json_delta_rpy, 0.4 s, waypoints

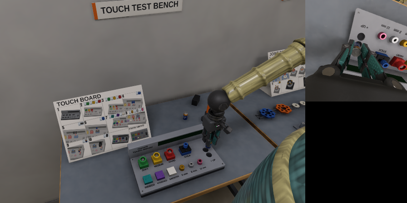R 561 -142 102, 0 -1 -100, -4 100 -1, 22. Base. Camera 52 279 799, 76 -22 -61, -29 -96 -1

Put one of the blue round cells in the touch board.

{"arm": {"position": {"x": -0.1, "y": 8.7, "z": -16.1}, "rotation": {"roll": 0.4, "pitch": 0.0, "yaw": 0.0}, "grip": 0.00}}
